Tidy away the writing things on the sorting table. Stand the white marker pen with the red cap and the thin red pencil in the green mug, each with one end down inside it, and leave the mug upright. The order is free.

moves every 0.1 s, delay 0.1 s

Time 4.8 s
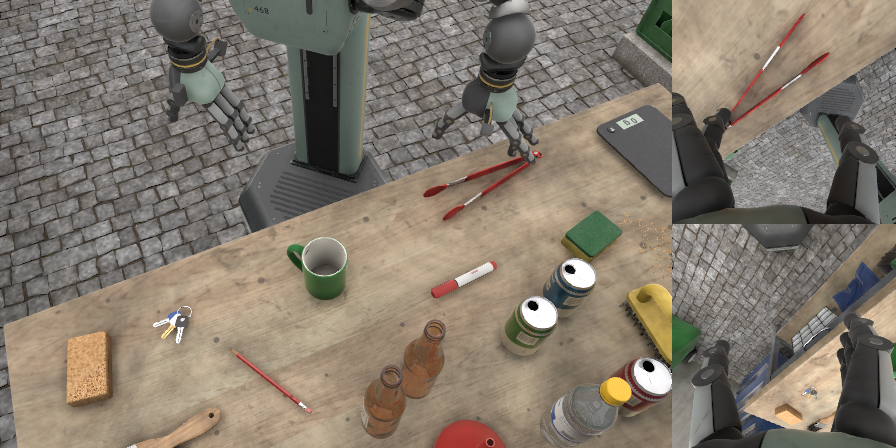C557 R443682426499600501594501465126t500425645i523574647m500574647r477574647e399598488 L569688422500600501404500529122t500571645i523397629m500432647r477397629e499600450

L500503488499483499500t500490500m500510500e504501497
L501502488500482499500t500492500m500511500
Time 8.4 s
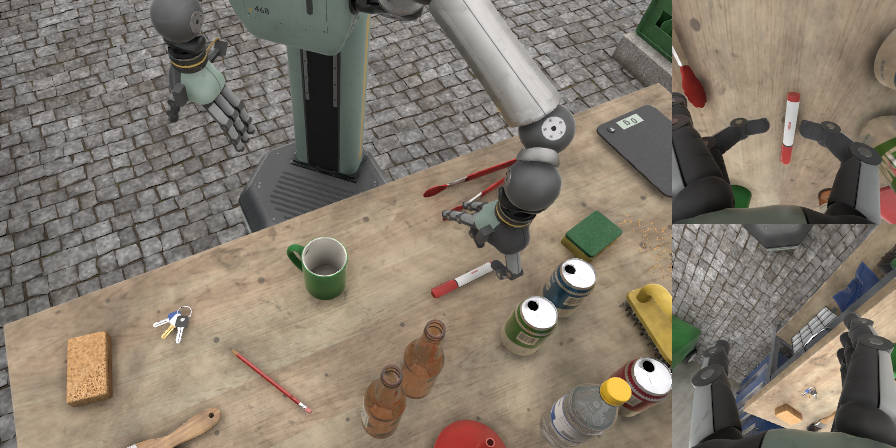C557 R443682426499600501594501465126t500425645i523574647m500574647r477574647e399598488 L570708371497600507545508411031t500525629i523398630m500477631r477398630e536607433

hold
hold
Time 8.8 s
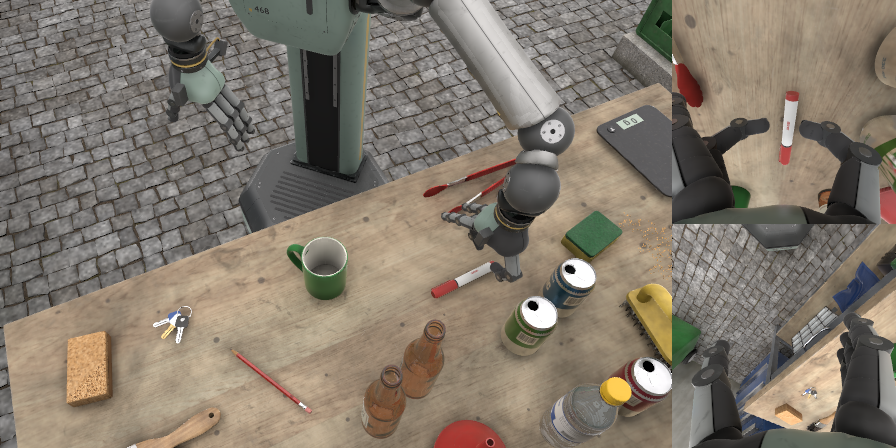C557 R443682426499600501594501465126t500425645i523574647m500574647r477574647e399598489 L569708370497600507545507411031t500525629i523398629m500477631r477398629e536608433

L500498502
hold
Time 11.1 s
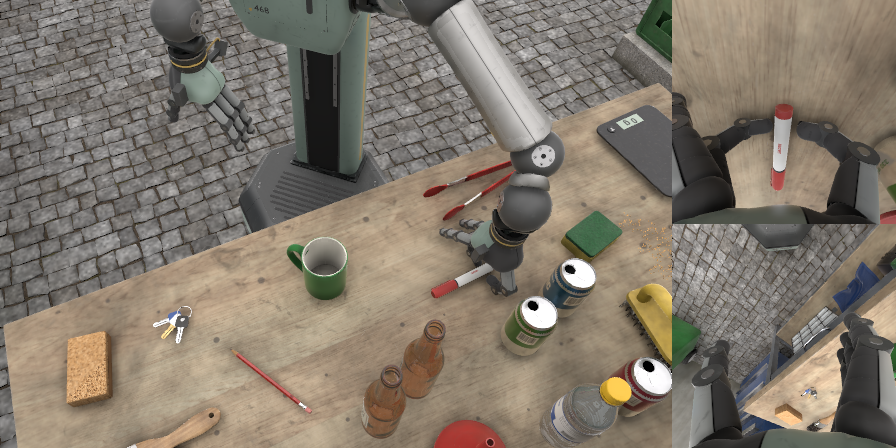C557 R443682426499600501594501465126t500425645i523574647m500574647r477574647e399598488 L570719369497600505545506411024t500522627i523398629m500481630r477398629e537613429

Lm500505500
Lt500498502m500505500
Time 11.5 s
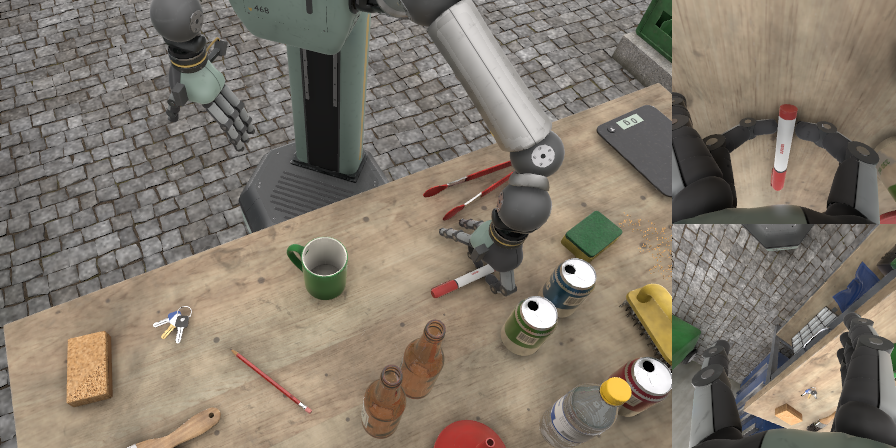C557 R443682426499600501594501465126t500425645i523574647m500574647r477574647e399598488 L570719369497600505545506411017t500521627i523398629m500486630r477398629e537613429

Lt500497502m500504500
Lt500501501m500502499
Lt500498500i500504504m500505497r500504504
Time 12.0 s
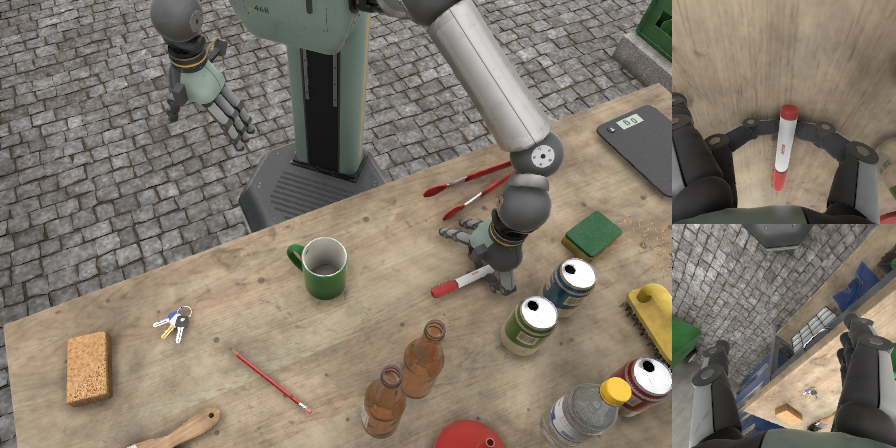C557 R443682426499600501594501465126t500425645i523574647m500574647r477574647e399598488 L570719369497600505545506411013t500519626i523399631m500489629r477399631e537613429

Lt500495500i500506505m500509496r500506505e504502499
Li500506505r500506505e509498502
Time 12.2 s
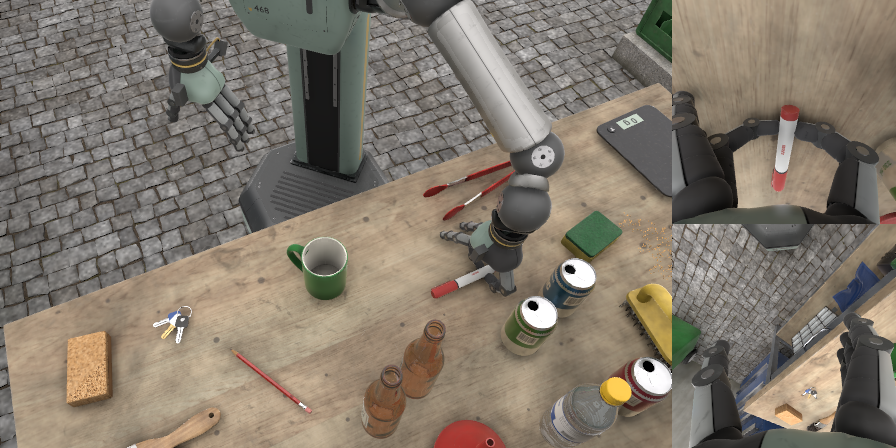C557 R443682426499600501594501465126t500425645i523574647m500574647r477574647e399598488 L570719369497600505544506411012t500519626i523403634m500490629r477403634e537613429

Li500507505r500507505e513495505
Le515495505
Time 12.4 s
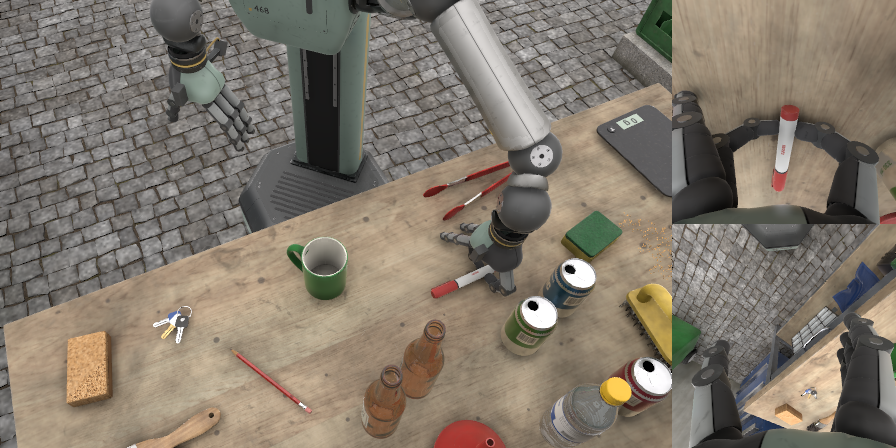C557 R443682426500600501594501465126t500425645i523574647m500574647r477574647e399598488 L570719369497600506545506411011t500519626i523405636m500490629r477405636e538612429

Le514495505
Li500506504r500506504e513496504
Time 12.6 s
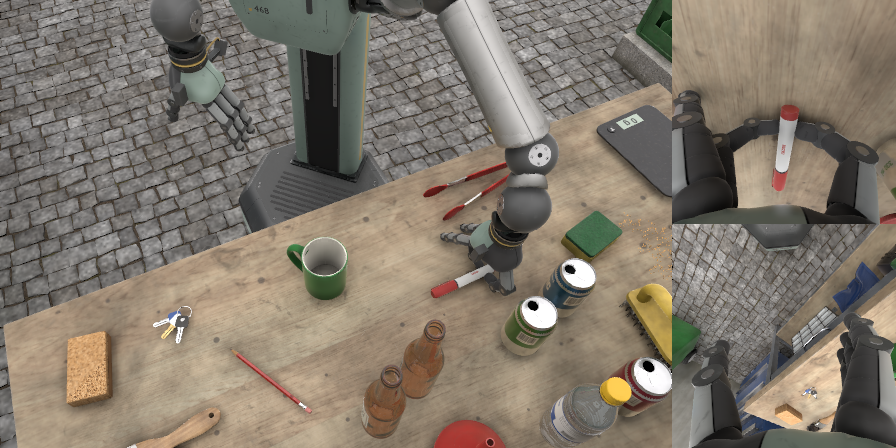C557 R443682426500600501594501465126t500425645i523574647m500574647r477574647e399598488 L570719369497600506544507411011t500519626i523407637m500490629r477407637e542610431

L499501503
L499496503i500507504r500507504
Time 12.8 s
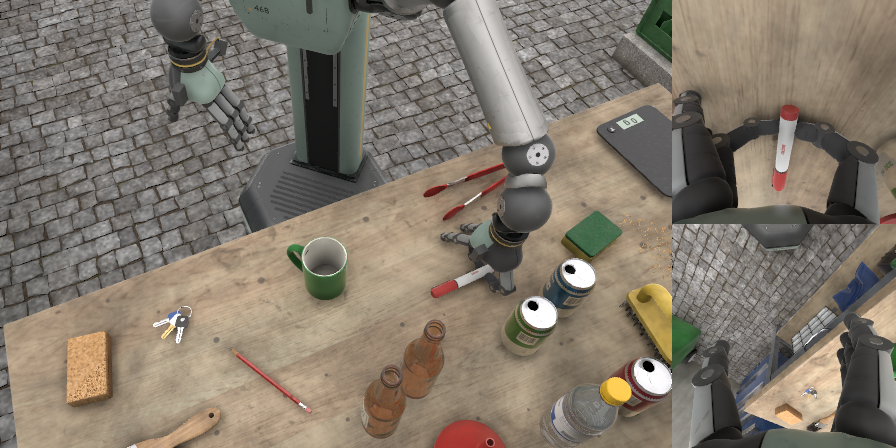C557 R443682426499600501594501465126t500425645i523574647m500574647r477574647e399598488 L570719369496600506545507411011t500519626i523408638m500490630r477408638e545609432

L500491502500500499500
L500488501t500495499i500506503r500506503
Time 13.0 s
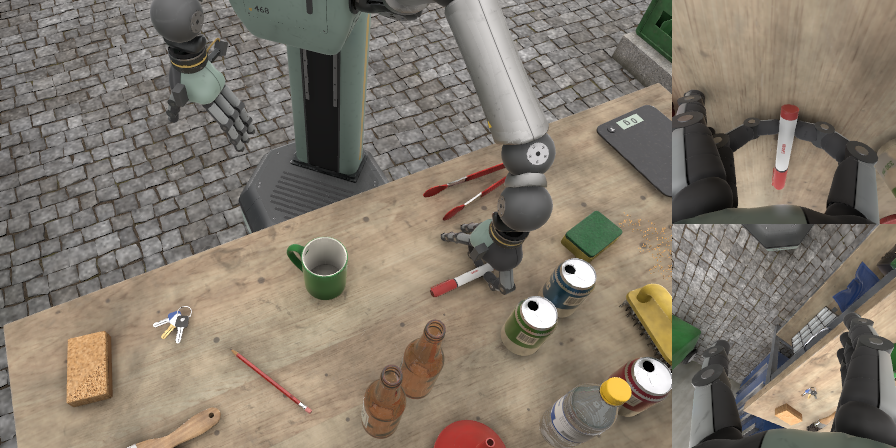C557 R443682426499600501594501465126t500425645i523574647m500574647r477574647e399598488 L570718370496600507545508411012t500519627i523412640m500489630r477412640e545608433

L500484499499503499500i500506503r500506503e492498501
L502479496499508498500i500506503r500506503e489499500
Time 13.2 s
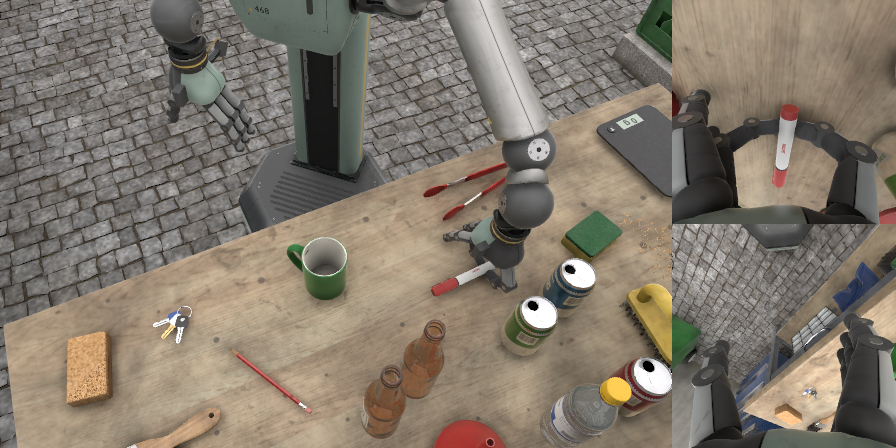C557 R443682426499600501594501465126t500425645i523574647m500574647r477574647e399598488 L570716369497600507545508411012t500519627i523414641m500489630r477414641e545607434

L503477492498513496500i500506503m500509495r500506503
L502478489498517494500
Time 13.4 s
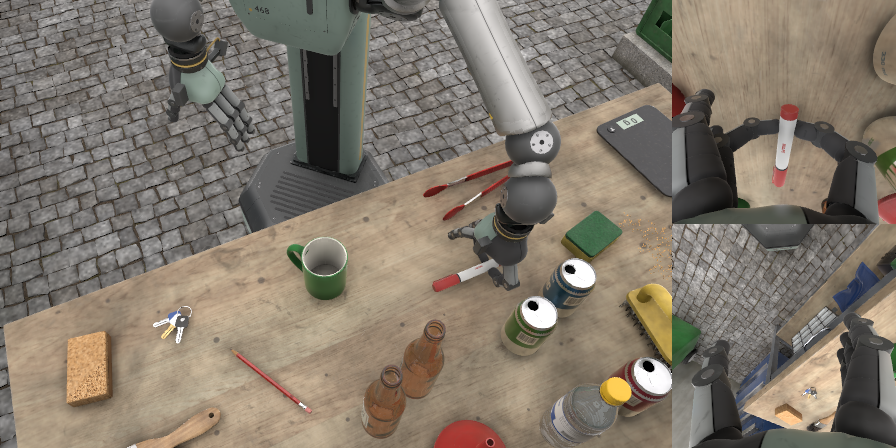C557 R443682426499600501594501465126t500425645i523574647m500574647r477574647e399598488 L571711368500600506537506407012t500519628i523419643m500489630r477419643e542606434

L501480489498517493500
L500480489497517492500
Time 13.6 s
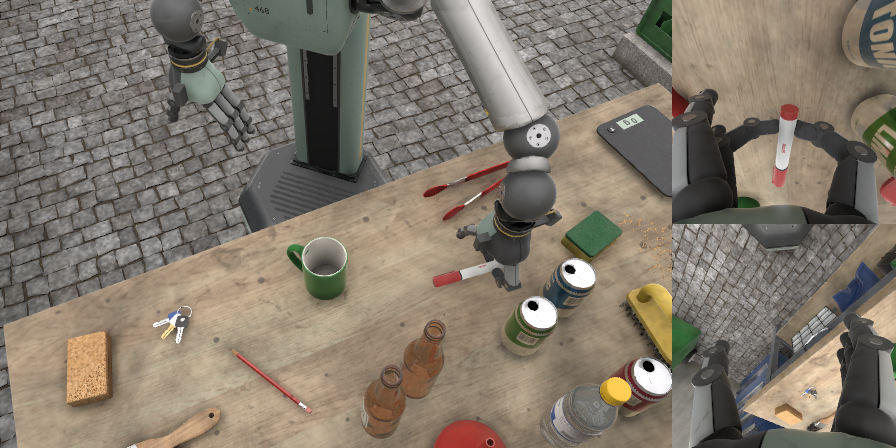C557 R443682426499600501594501465126t500425645i523574647m500574647r477574647e399598488 L571707365505600504525503403012t500519628i523421645m500489630r477421645e539606434

L498481489496517491500
L495481490495517491500
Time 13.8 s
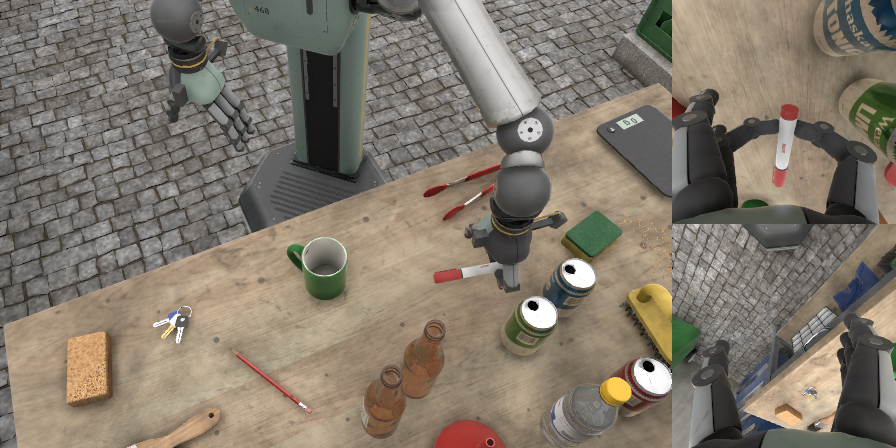C557 R443682426499600501594501465126t500425645i523574647m500574647r477574647e399598488 L572704363510600502516500401012t500519628i523421645m500489630r477421645e534605434

L494481491494516492500
L493482492493516493500
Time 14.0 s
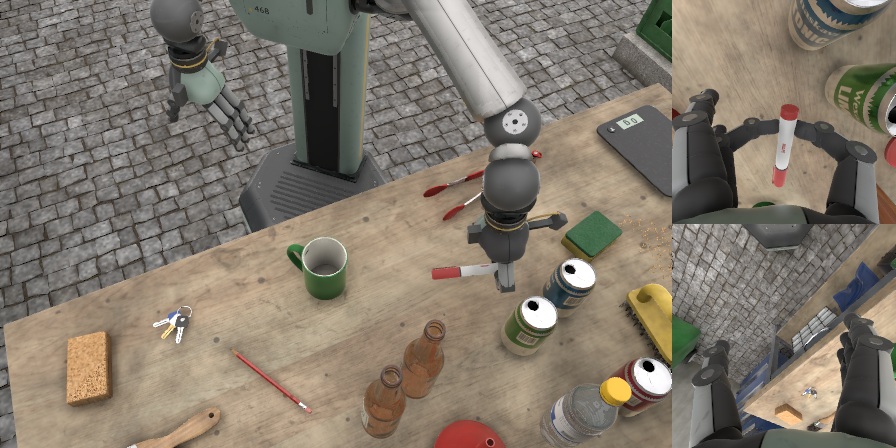C557 R443682426499600501594501465126t500425645i523574647m500574647r477574647e399598488 L570699360518598495500495400012t500519628i523421645m500489630r477421645e527605435

L491482492492516493500
L490482493492516494500
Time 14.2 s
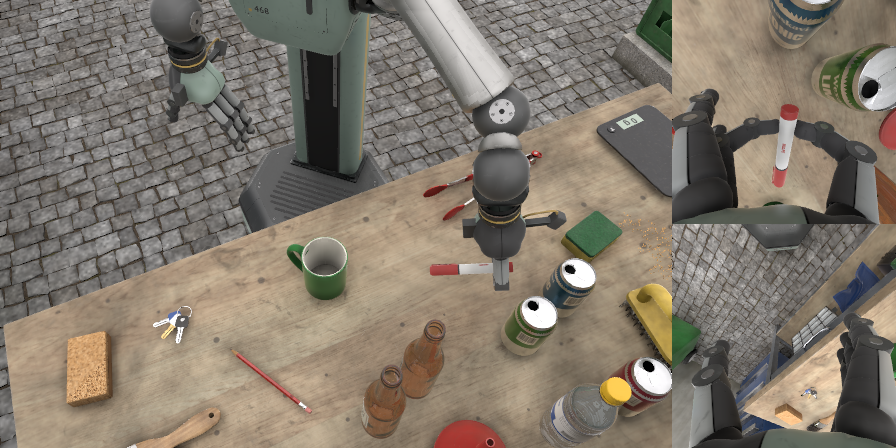C557 R443682426499600501594501465126t500425645i523574647m500574647r477574647e399598488 L569695358522597487487490401012t500519628i523421645m500489630r477421645e521604437

L488482494492516494500
L487483494491516494500
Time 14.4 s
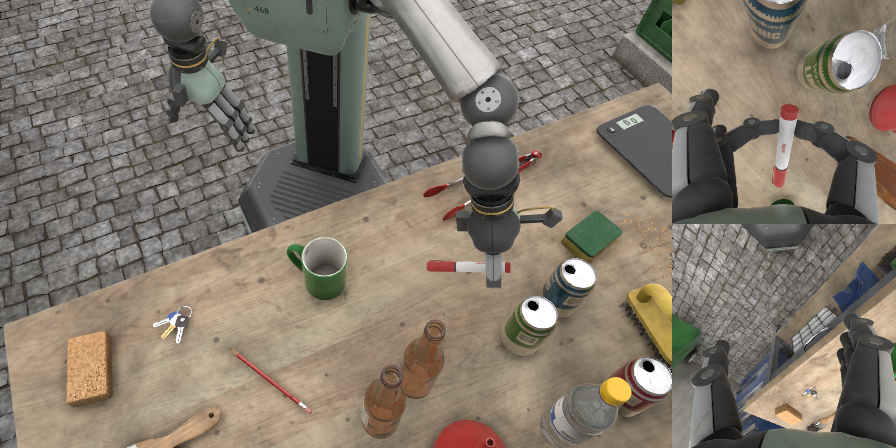C557 R443682426499600501594501465126t500425645i523574647m500574647r477574647e399598488 L567691356524595479475485404012t500519628i523421645m500489630r477421645e516603439

L485484495491516495500
L484484496491516496500
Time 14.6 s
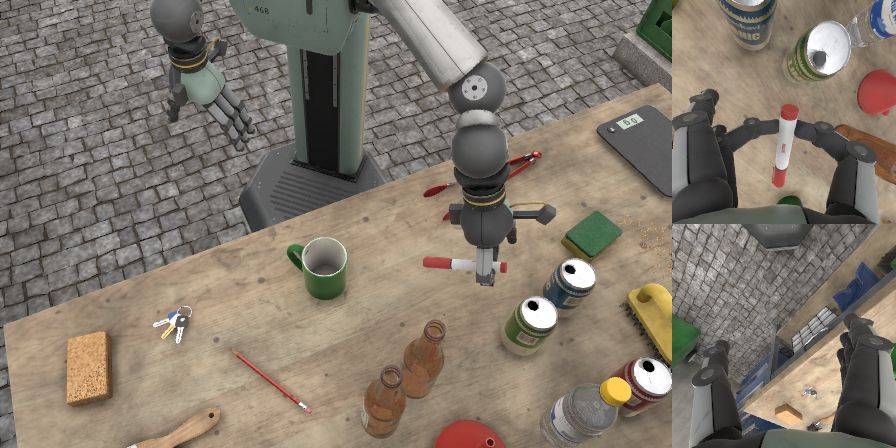C557 R443682426499600501594501465126t500425645i523574647m500574647r477574647e399598488 L565689354525593472466481408012t500519628i523421645m500489630r477421645e510602442

L483485496491516496500e485495513
L482485496490517496500
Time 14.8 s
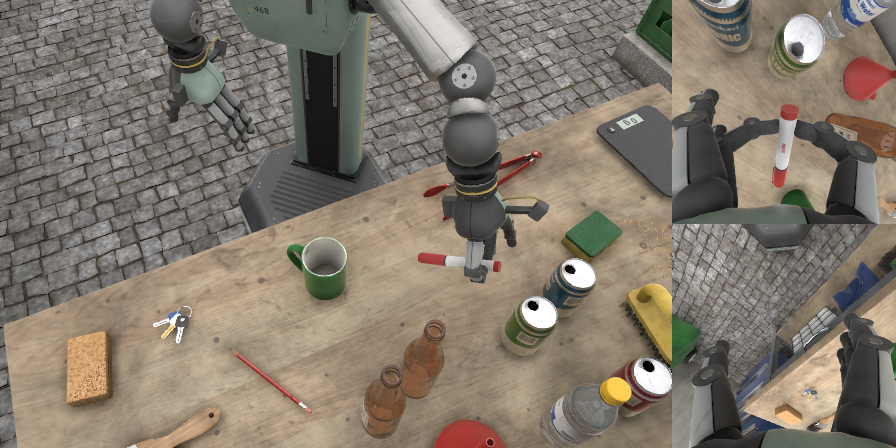C557 R443682426499600501594501465126t500425645i523574647m500574647r477574647e399598488 L561686353524590463454477414012t500519628i523421645m500489630r477421645e506601445

L480485497490517496500
L479486498491516497500
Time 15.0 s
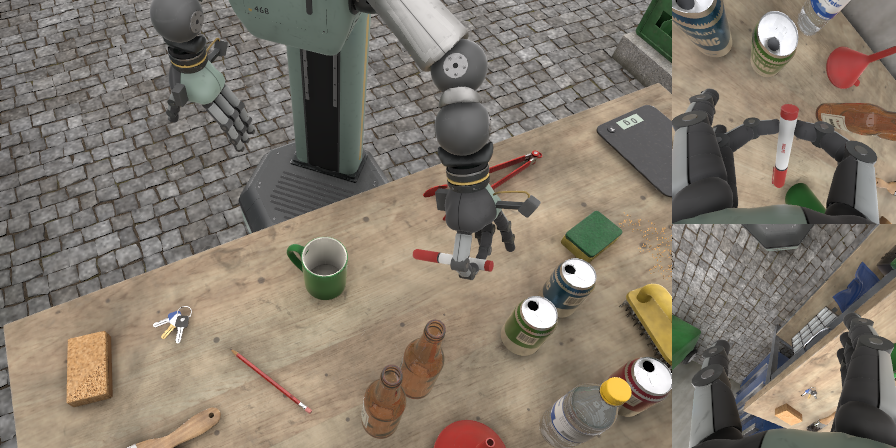C557 R443682426499600501594501465126t500425645i523574647m500574647r477574647e399598488 L557682351521586453443472423012t500519628i523421645m500489630r477421645e503599449

L477486498492517497500
L476486499492516496500
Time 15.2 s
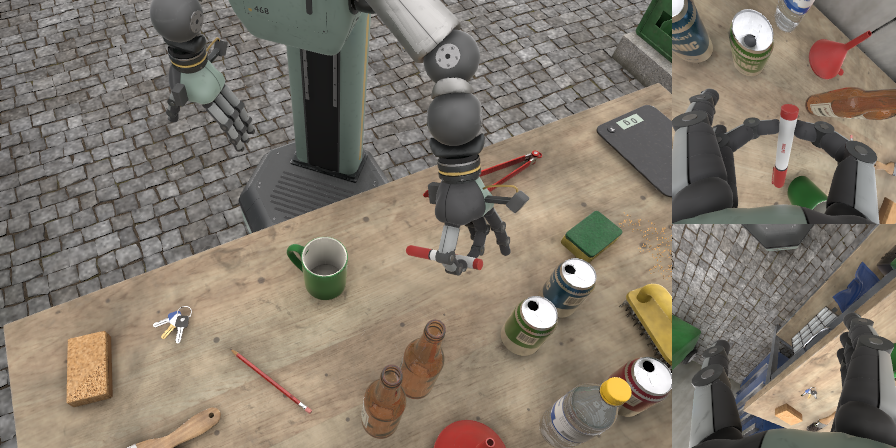C557 R443682426499600501594501465126t500425645i523574647m500574647r477574647e399598488 L551679350516581444431468435012t500519628i523421645m500489630r477421645e500599451

L474487499491517496500e495493513
L473487499492517495500e504486515
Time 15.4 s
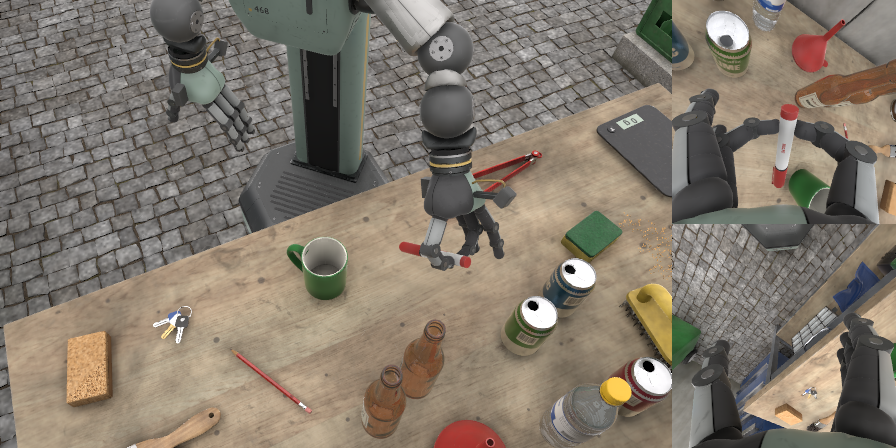C557 R443682426499600501594501465126t500425645i523574647m500574647r477574647e399598488 L546676350511577437422467447012t500519628i523421645m500489630r477421645e497598454

L473488500492516495500t500494497i500501500m500508496r500501500e509484515
L471488500492517495500e507487514
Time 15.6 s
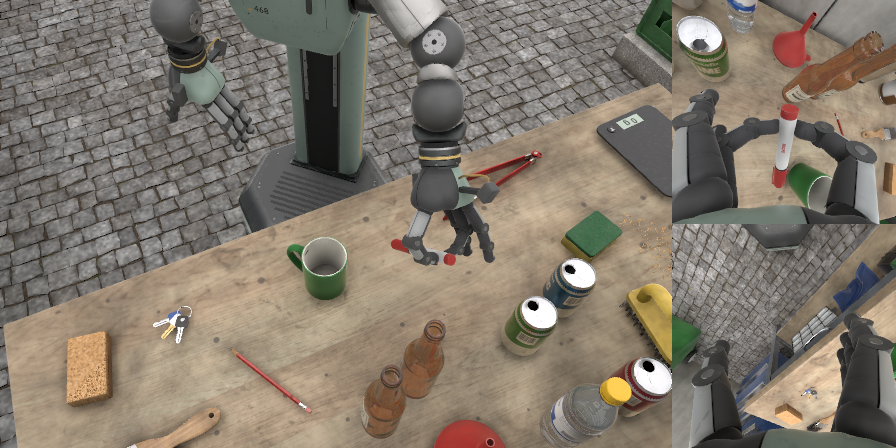C557 R443682426499600501594501465126t500425645i523574647m500574647r477574647e399598488 L540673349505573431415467459012t500519628i523421645m500489630r477422645e498595458

L471489500492517494500e506490512
L469490500492516493500e505491511
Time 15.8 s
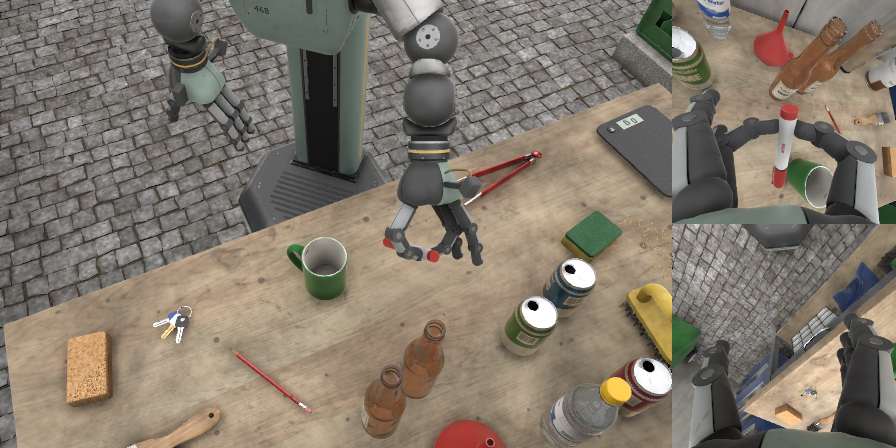C557 R443682426499600501594501465126t500425645i523574647m500574647r477574647e399598488 L533671349499568427409469472011t500518627i523423645m500489630r477423645e499592461

L470491502492516493500e504493510
L470491503492516493500e500496508
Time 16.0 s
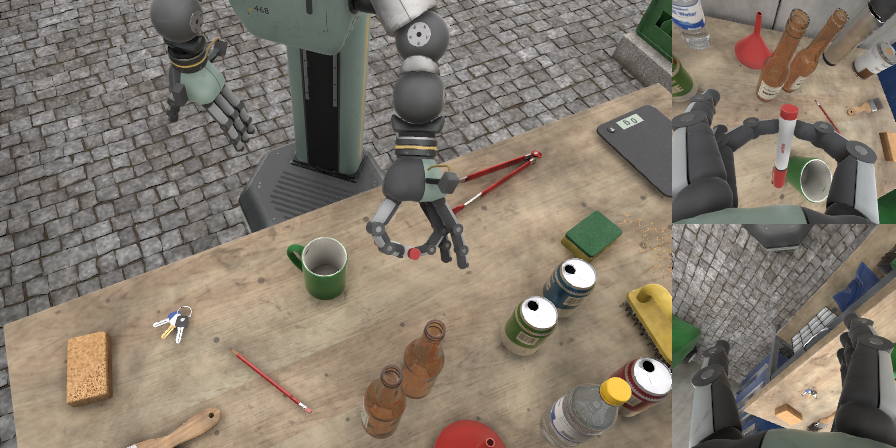C557 R443682426499600501594501465126t500425645i523574647m500574647r477574647e399598488 L527669349494564423405473485011t500518627i523423645m500489630r477423645e500590464

L471491504491516494500e501496506
L471492504490515494500e501497504
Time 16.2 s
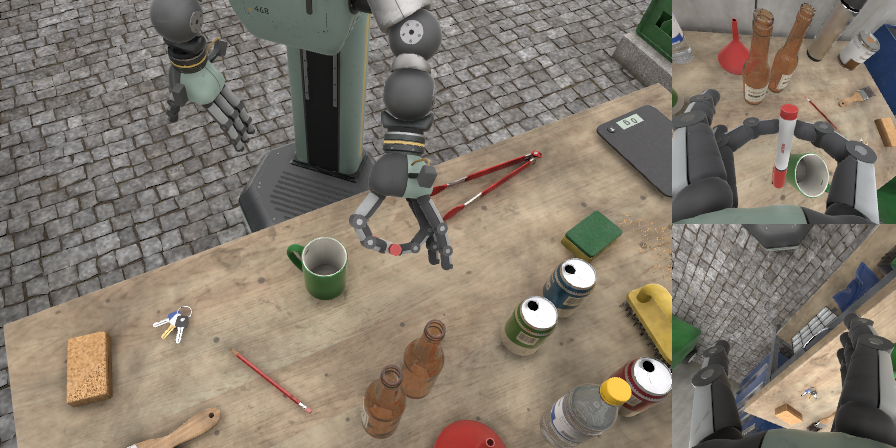C557 R443682426499600501594501465126t500425645i523574647m500574647r477574647e399598488 L520667349488559420403477498011t500518627i523423645m500489630r477423645e500589466

L473494505490515495500
L473494505490516495500
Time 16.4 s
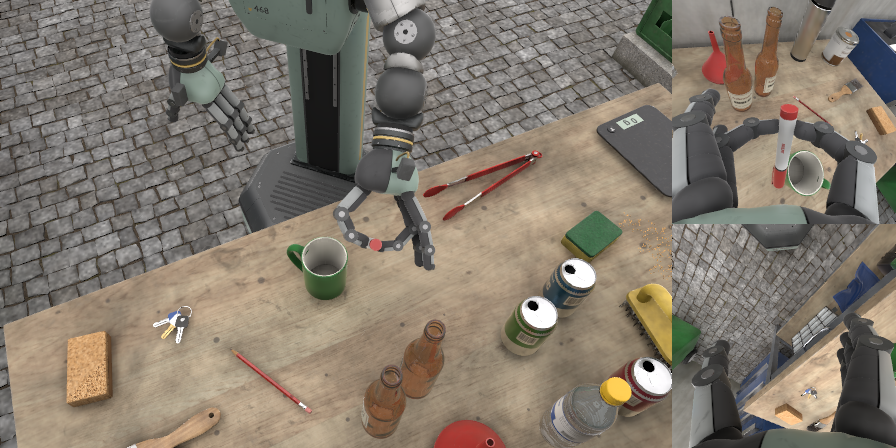C557 R443682426499600501594501465126t500425645i523574647m500574647r477574647e399598488 L515666350483555418402481508011t500518627i523423645m500489630r477423645e500588468

L474494506490516496500
L475496507490516497500
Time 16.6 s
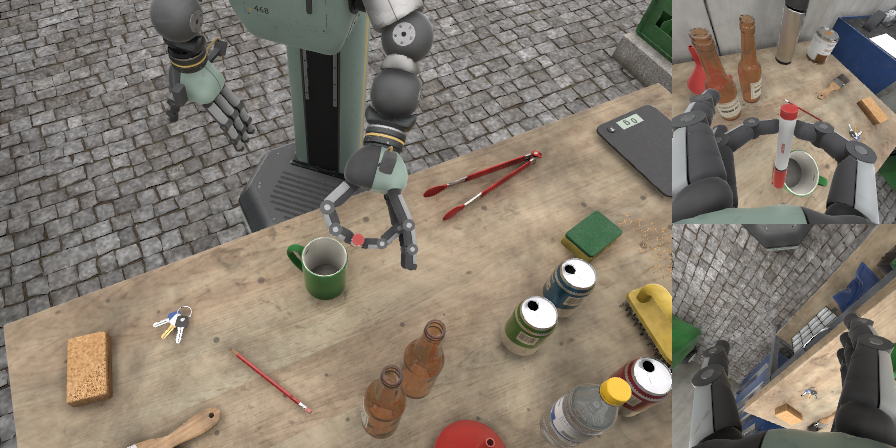C557 R443682426499600501594501465126t500425645i523574647m500574647r477574647e399598488 L508664351473549417404487524011t500518627i523423645m500489630r477423645e500588468

L477496507490516498500e513500489
L479497507490516499500e514502485
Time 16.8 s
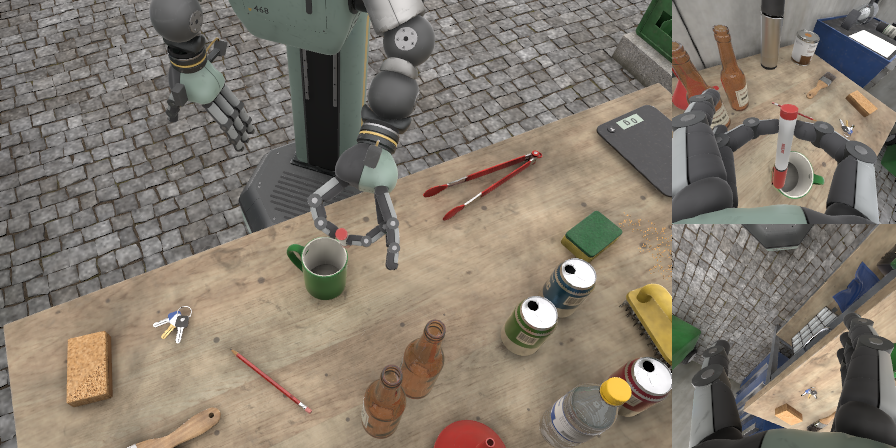C557 R443682426500600501594501465126t500425645i523574647m500574647r477574647e399598488 L504664352467545417406490533011t500518627i523423645m500489630r477423645e501588467

L482497506490515500500e506507481
L483499505491514500500e505509479
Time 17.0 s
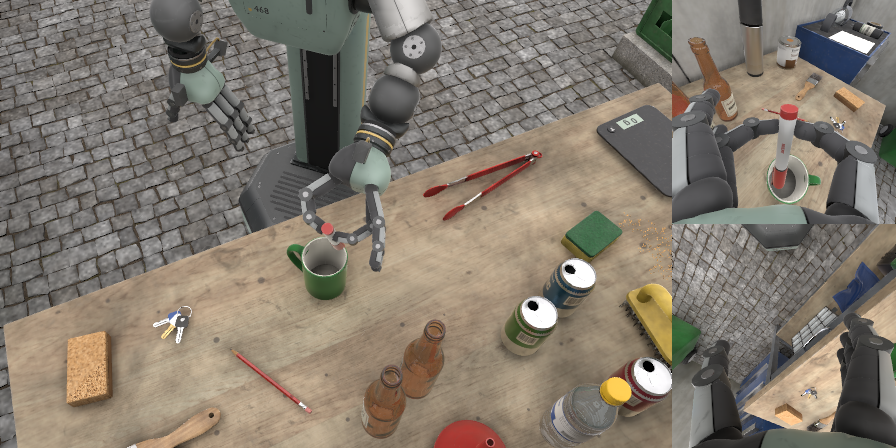C557 R443682426499600501594501465126t500425645i523574647m500574647r477574647e399598488 L498663354455537419412495547011t500518627i523423645m500489630r477423645e504588465

L482500502494510500500
L482501498496506500500
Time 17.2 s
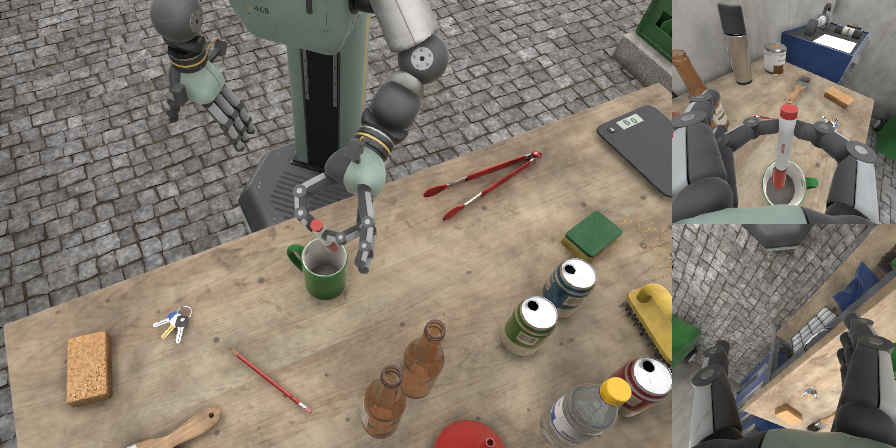C557 R443682426500600501594501465126t500425645i523574647m500574647r477574647e399598488 L494663354447533421417498555011t500518627i523423645m500489630r477423645e504589461

L486500498498503500500
hold
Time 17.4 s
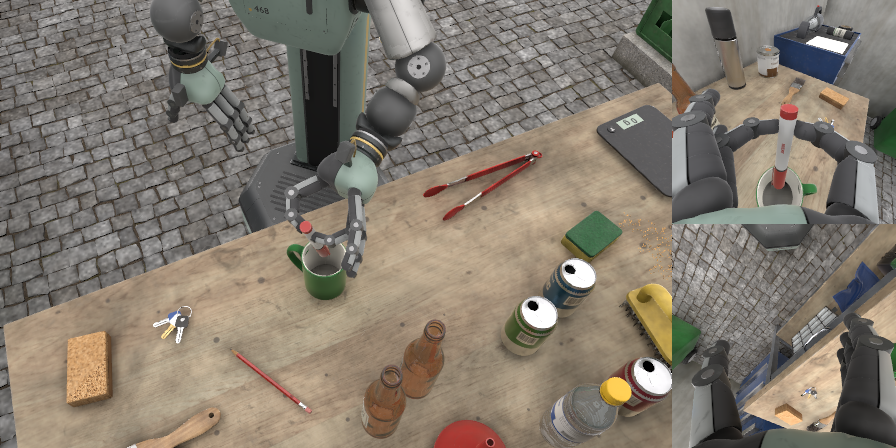C557 R443682426499600501594501465126t500425645i523574647m500574647r477574647e399598488 L490663353445531423419500558011t500518627i523423645m500489630r477423645e504591459

hold
hold
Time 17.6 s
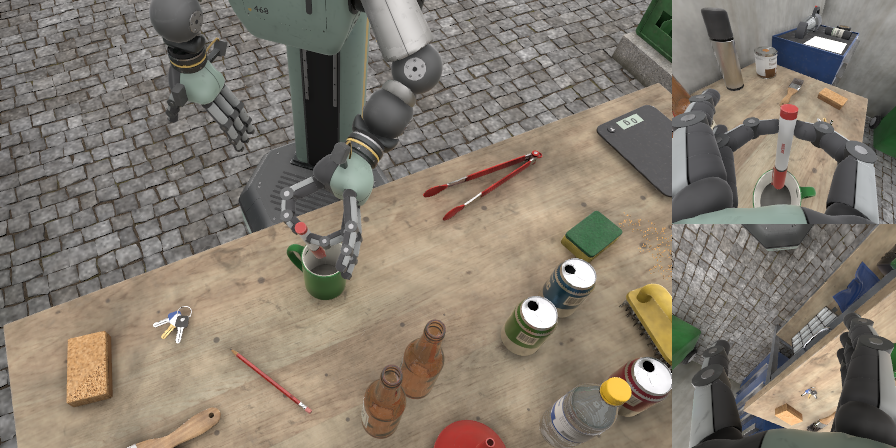C557 R443682426500600501594501465126t500425645i523574647m500574647r477574647e399598488 L489663353444531423419500558011t500518627i523423645m500489630r477423645e504591459

hold
L499504503
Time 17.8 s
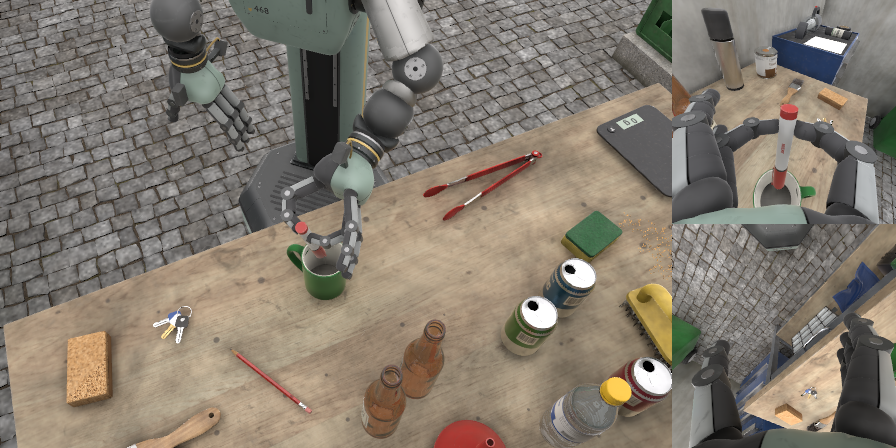C557 R443682426499600501594501465126t500425645i523574647m500574647r477574647e399598488 L489663353444531423419500558011t500518627i523423645m500489630r477423645e504591459

L499510505
L500518506
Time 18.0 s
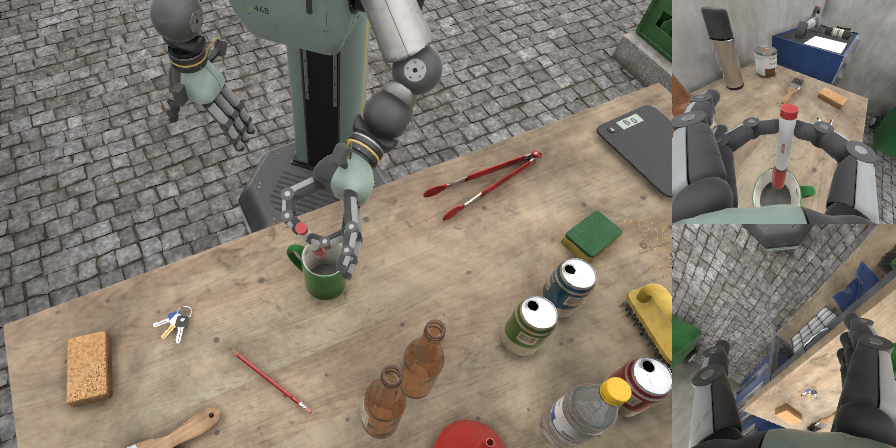C557 R443682426499600501594501465126t500425645i523574647m500574647r477574647e399598488 L489665354444531423419500558011t500518627i523423645m500489630r477423645e504591459

L503524506
L505531506
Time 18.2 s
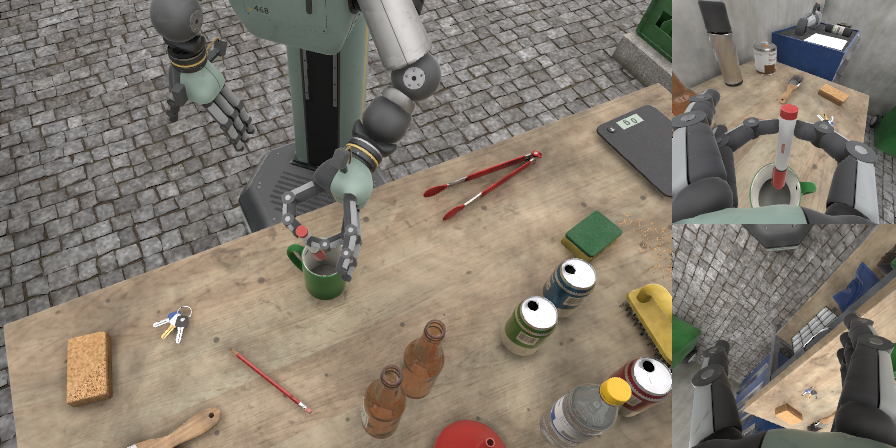C557 R443682426500600501594501465126t500425645i523574647m500574647r477574647e399598488 L489669355444531423419500558011t500518627i523423645m500489630r477423645e503593457

L506535507e495522476
L505531507e493522478
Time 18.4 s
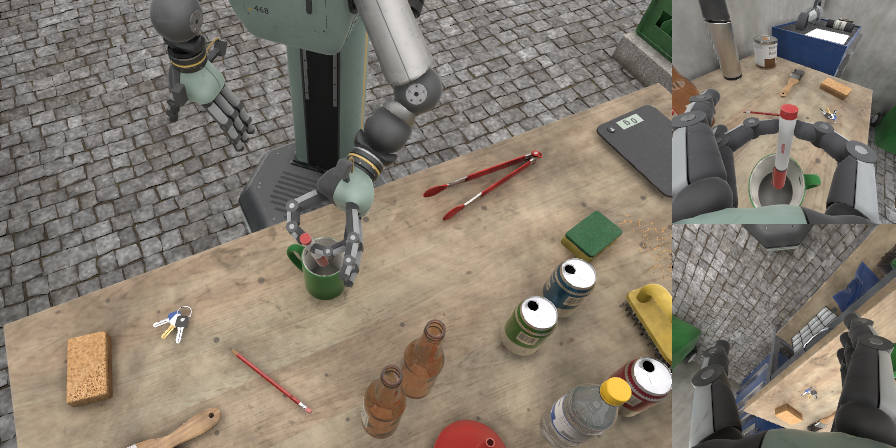C557 R443682426500600501594501465126t500425645i523574647m500574647r477574647e399598488 L491677356444531423419499558011t500518627i523423645m500489630r477423645e504595452

L503525506e499517482
L503519505e504512485
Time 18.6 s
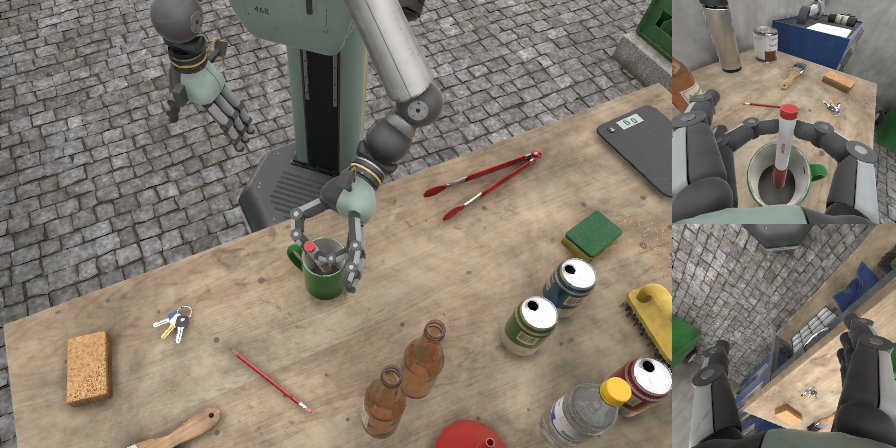C557 R443682426499600501594501465126t500425645i523574647m500574647r477574647e399598488 L491682357444531423419499558011t500518627i523423645m500489630r477423645e502600448

L503514504e504509489
L502509503e502506492
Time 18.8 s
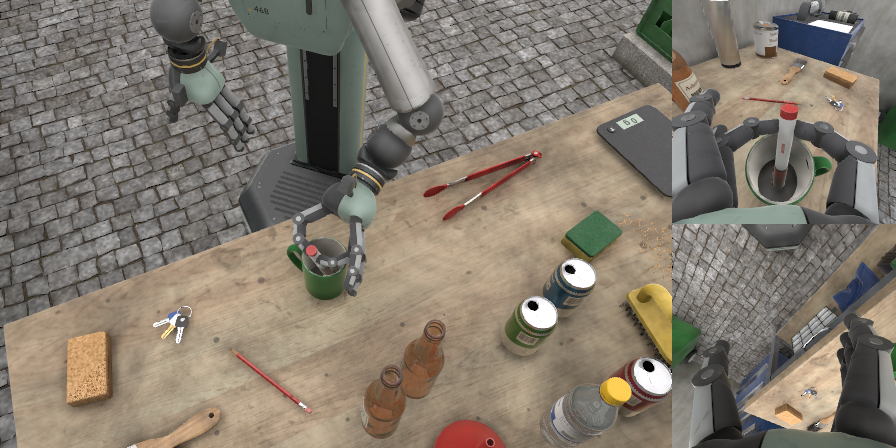C557 R443682426500600501594501465126t500425645i523574647m500574647r477574647e399598488 L492687358444531423419500558011t500518627i523423645m500489630r477423645e503603445

L501506503500500499500e501504495
Le500502498
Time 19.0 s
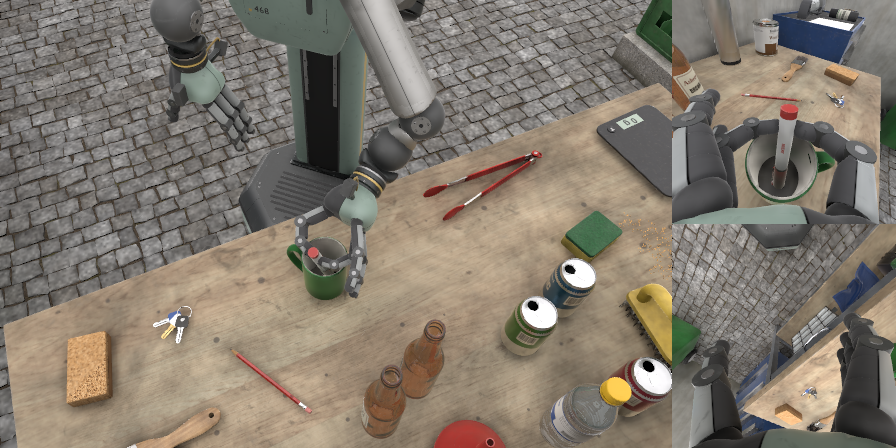C557 R443682426499600501594501465126t500425645i523574647m500574647r477574647e399598488 L493689358444531423419500558011t500518627i523423645m500489630r477423645e504604443

hold
hold
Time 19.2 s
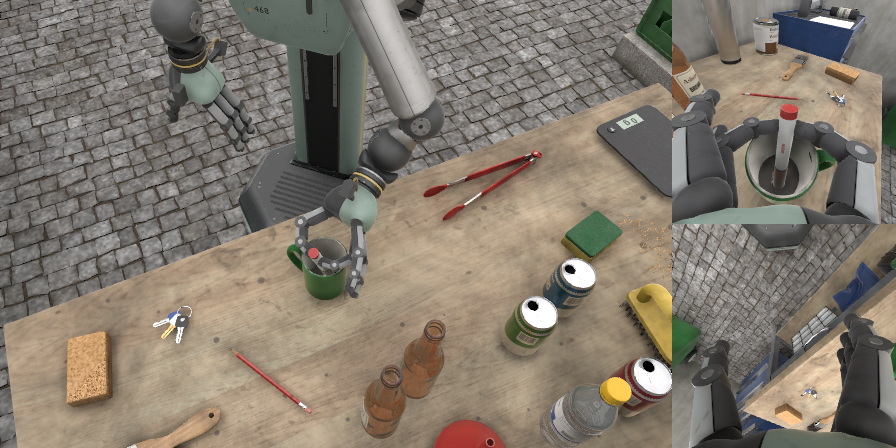C557 R443682426500600501594501465126t500425645i523574647m500574647r477574647e399598488 L493690358445531423419500558011t500518627i523423645m500489630r477423645e504604442

hold
L500499501t500497499m500504498
L500500501t500501500m500501500
L500501502m500499500
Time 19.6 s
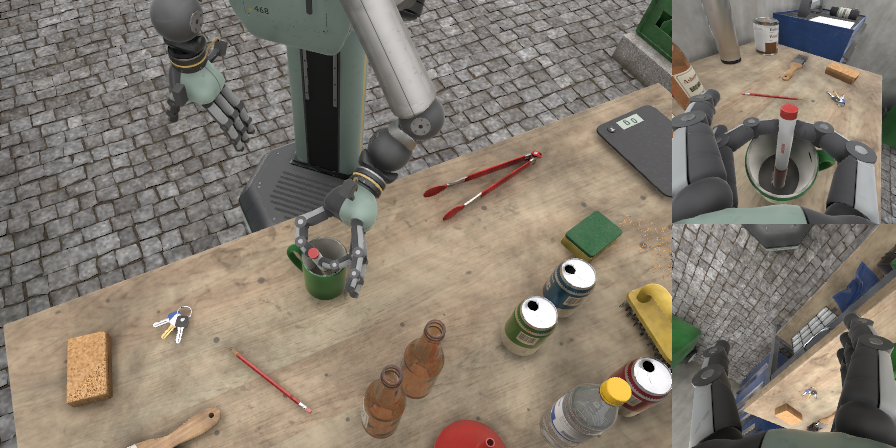C557 R443682426499600501594501465126t500425645i523574647m500574647r477574647e399598488 L493690358445531423419500558012t500518627i523423645m500489631r477423645e504604443

Lt500501500
Lt500501500
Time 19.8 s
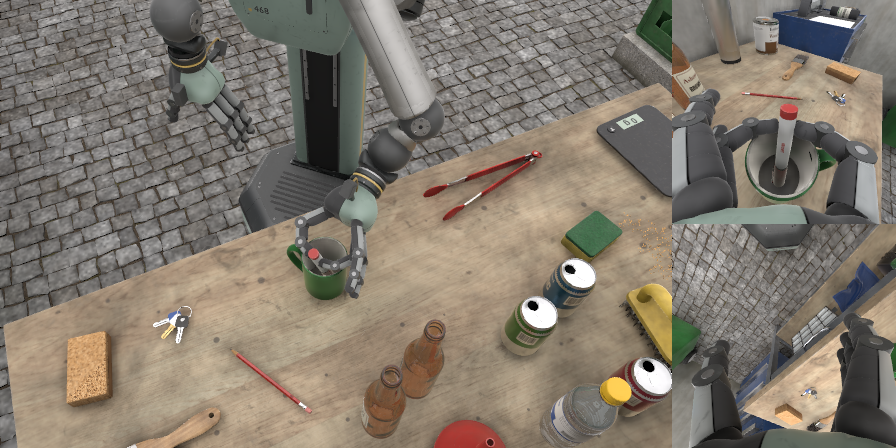C557 R443682426499600501594501465126t500425645i523574647m500574647r477574647e399598488 L493690358445531423419500558014t500519628i523423645m500488631r477423645e504605442

L501499502t500501500m500499500
Lt500506500i500498499m500495499r500498499
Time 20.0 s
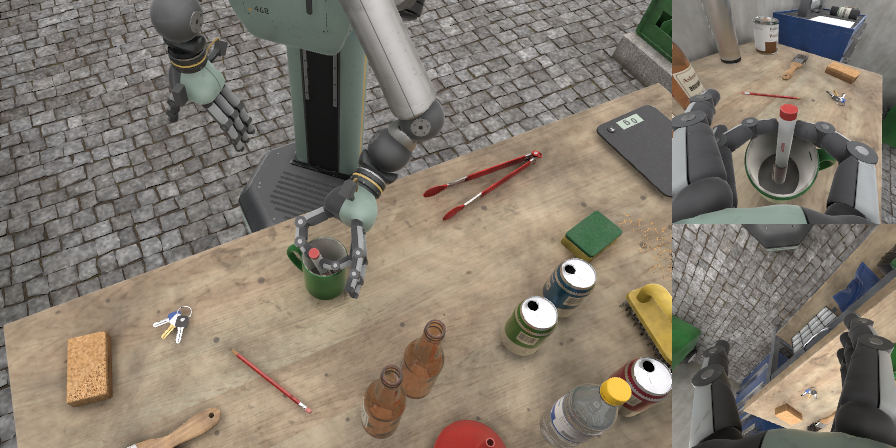C557 R443682426499600501594501465126t500425645i523574647m500574647r477574647e399598488 L493690358445531423419500558015t500520627i523423645m500487631r477423645e504605442

Lt500510501i500488494m500488499r500488494
L500499502t500508501i500486492r500483491
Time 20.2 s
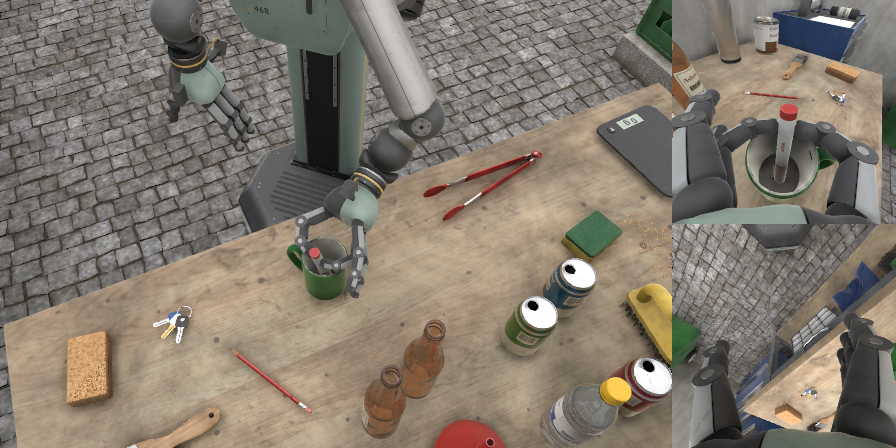C557 R443682426499600501594501465126t500425645i523574647m500574647r477574647e399598488 L493690358445531423419500558017t500521627i523422645m500486631r477422645e505605442

Lt500503501i500483490m500493500r500486492
Lt500499501i500485490r500487491
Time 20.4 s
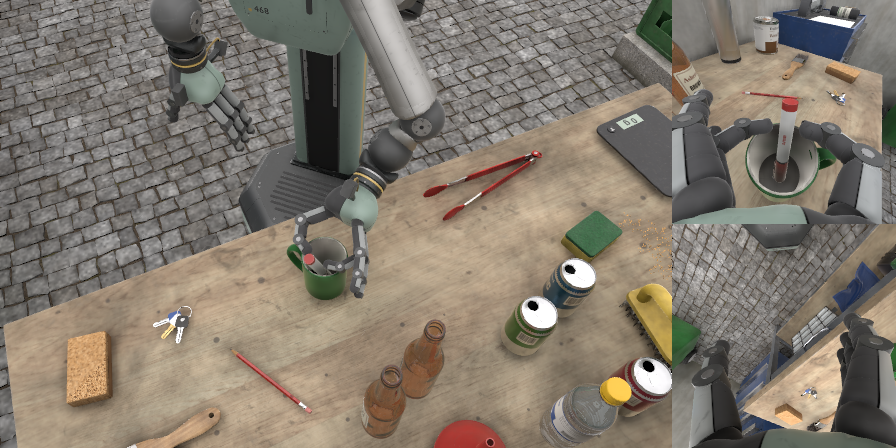C557 R443682426499600501594501465126t500425645i523574647m500574647r477574647e399598488 L493690359445531423419500558030t500527628i523414641m500478630r477413640e505605442

Li500489492r500490492
L500497502i500494495
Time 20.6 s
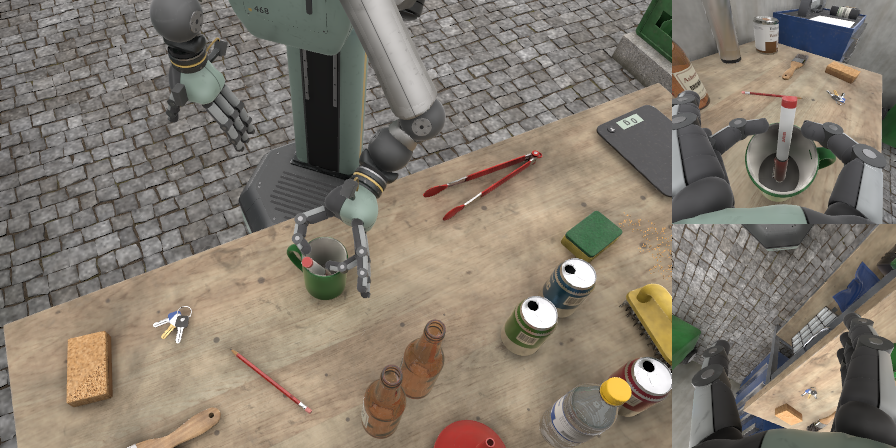C557 R443682426499600501594501465126t500425645i523574647m500574647r477574647e399598488 L493690359445531423419500558033t500527628i523404635m500476630r477406636e505605442

L501490503
L502482505499502498500t500499500i500497497r500498498
